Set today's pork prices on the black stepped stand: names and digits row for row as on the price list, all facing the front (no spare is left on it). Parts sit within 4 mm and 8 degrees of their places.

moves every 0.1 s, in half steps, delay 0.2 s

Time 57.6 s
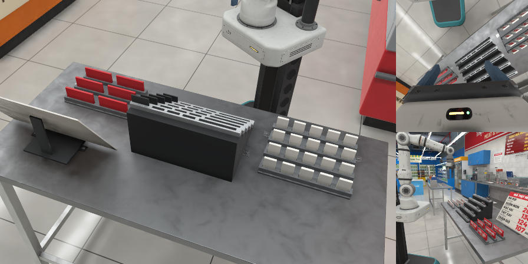C544 R519643546501600500560500420110e563565626

hold
B504500506
B513500520
B524501541
R498502494 B532501559
R501500497 B537502573
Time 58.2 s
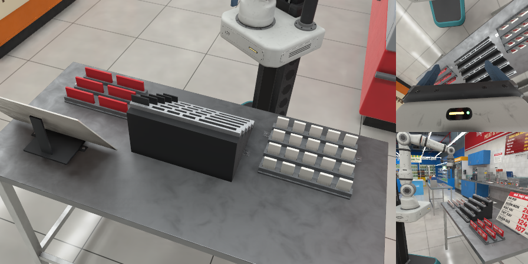C544 R519643543500600500562500421110e562565624

B537503578
B532503574
B521503557
hold
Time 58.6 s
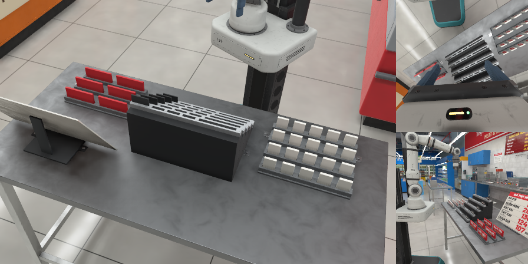C544 R520643528501600500571500429110e553565614

hold
R501500502
hold
hold
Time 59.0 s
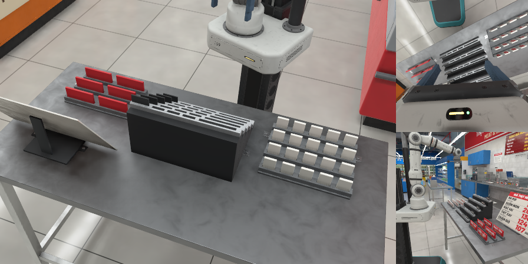C544 R525643521500600500577500436110e549565609

hold
R501498502
hold
hold
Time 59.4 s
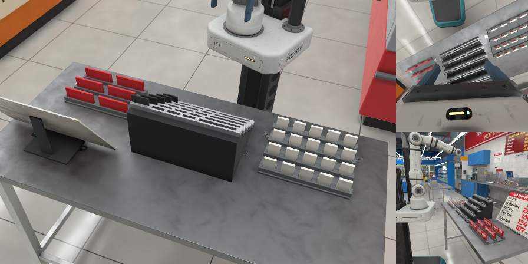C544 R525644521501600500577500436110e549565609

hold
R511508491500510500460 B500500500
R525520477501520497460
R542536454501526497460
R559546443501526497460
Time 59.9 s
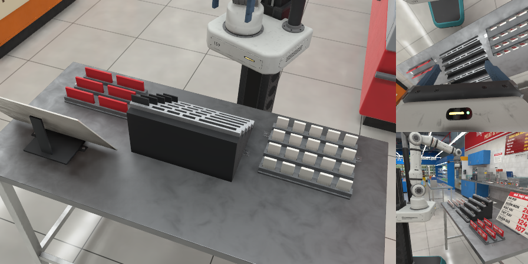C544 R526644520500600500575500434110e548565608

R569552436499524498460
R569556432498524496460
R569556432500526496460
R570556434500526496460
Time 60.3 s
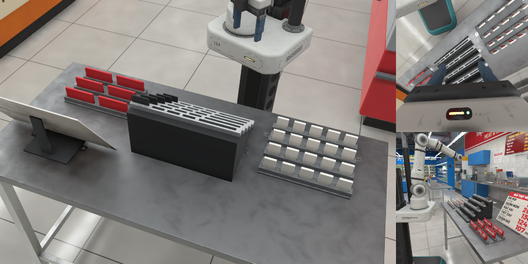C544 R539655507502600501560499420073e548566597

R571556431498526496460
R571556431499524498500
R571556431499524498500
R571556431498526496500
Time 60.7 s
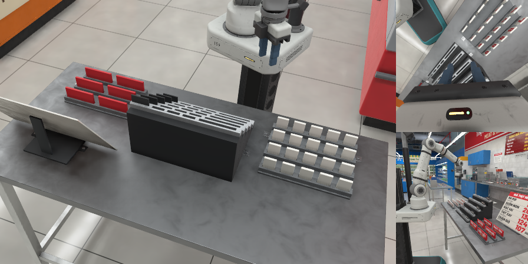C544 R554667492505600501543499410037e550570580

R569556432498526496500
R569556432500524496500
R571558431500524496500
R571558431498526496500
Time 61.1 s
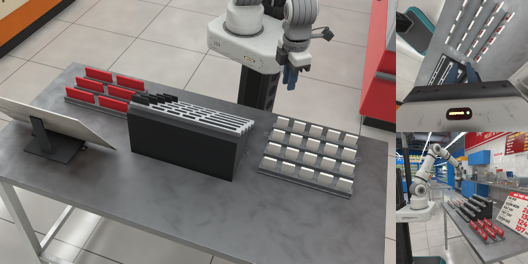C544 R567678480506600500528499404020e555578564

R569556432498526496500
R569556432499526498500
R568558430499526498500
R569560432498524496500
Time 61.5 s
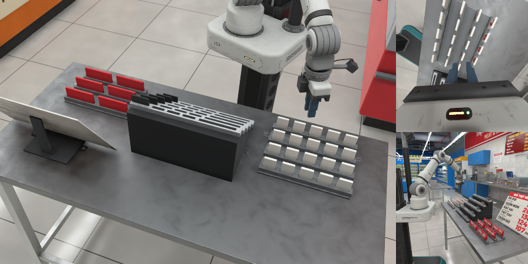C544 R584692463508600499507499400020e562589548

R567560433498524496500
R567560433500526496500
R566560435500526496500
R560558440498526496500
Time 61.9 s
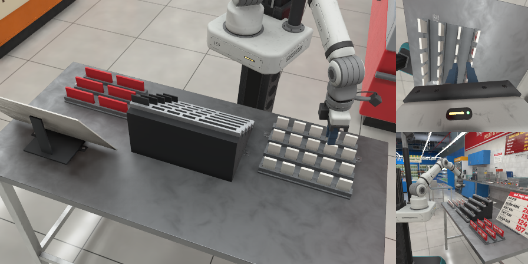C544 R596703451509600498491499400020e571606534

R549550451499526498500
R538542462499524498500
R524532475
R510522487497504499500
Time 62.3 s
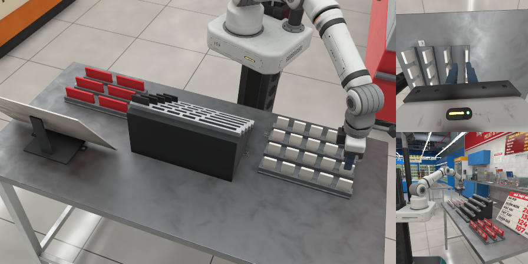C544 R610716437510599497469501405020e578626525

R504512494
R502508499
R500504500
hold
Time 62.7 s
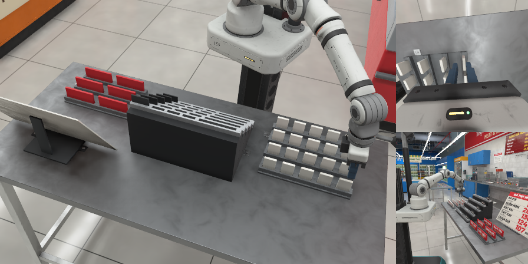C544 R613721435511599496466500406020e580633522

hold
hold
R493508499
R488518496
R490542498502498499500
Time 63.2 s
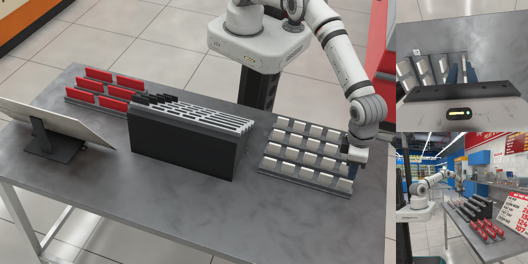C544 R612721435511599496466500406020e580633522

R499558498502498499494
R502552499500500500500
R500532500
R498514501
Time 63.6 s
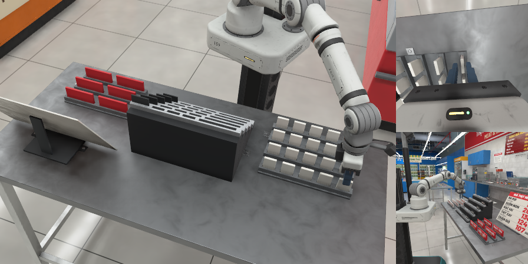C544 R611729434511599497466501406020e579638520

R500506500
hold
R500498500500500500486
R500498500
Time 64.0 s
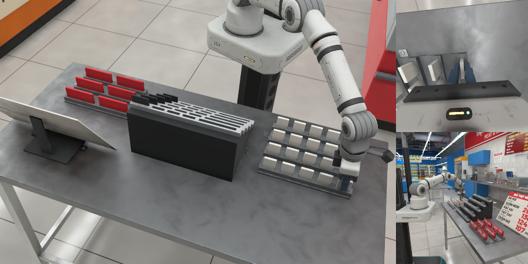C544 R611734434511599496466500406014e579641520

hold
hold
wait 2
R500482500
R500464500
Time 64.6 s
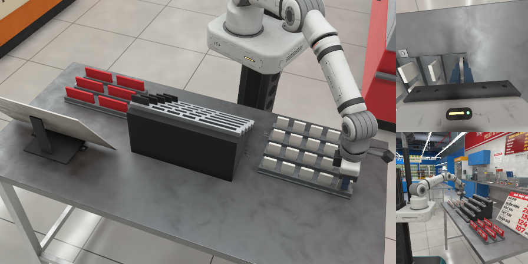C544 R611734434511599496466500406007e579641520

R499436503
R496418506
R479414522
R459426543
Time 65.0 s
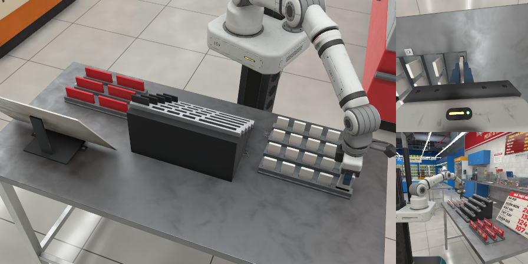C544 R611727434511599496466500406007e579636521

R442444559
R434460569
R426472572
R424478573
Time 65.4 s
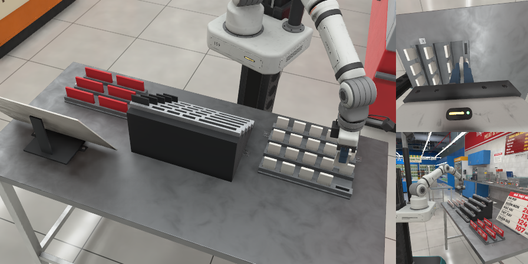C544 R603711442511599496466500406007e574616528

R420486573
R420492573
R419494571
R418496569
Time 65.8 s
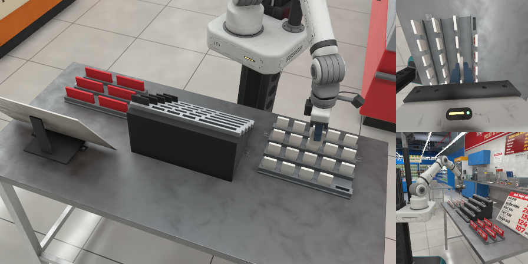C544 R587706458512599496466500406007e565599539

R418500569
R418504567
R415506566
R415508566
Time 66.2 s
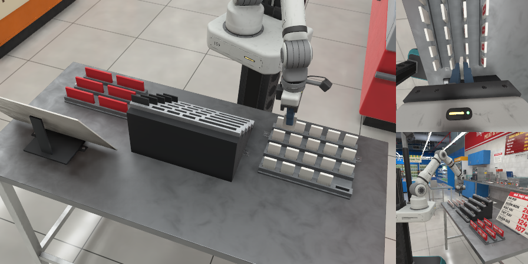C544 R570705473512599496466500406007e556588549

R415510566
R416510563
R415512562
R413516560
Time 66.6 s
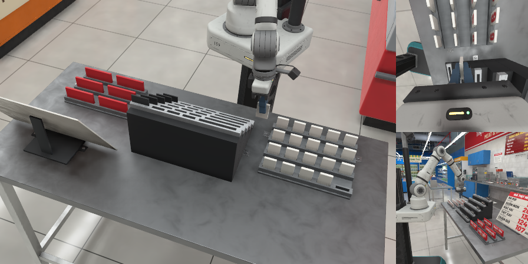C544 R551707487512599496466500406007e548582556

R412518559
R412518559
R411520557
R410522555
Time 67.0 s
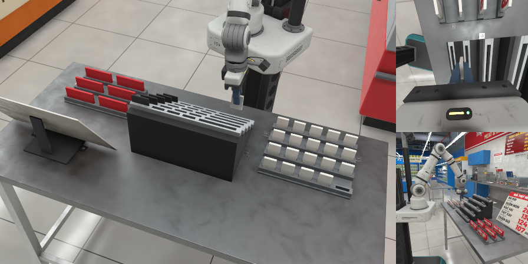C544 R533710501512599496466500406007e539579562

R412526554
R411528552501502502500
R416530548
R422532541
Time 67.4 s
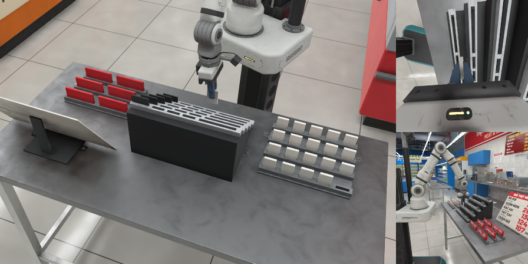C544 R514715513512599496466500406007e529580565

R433530532
R449526523
R469520513
R483518507
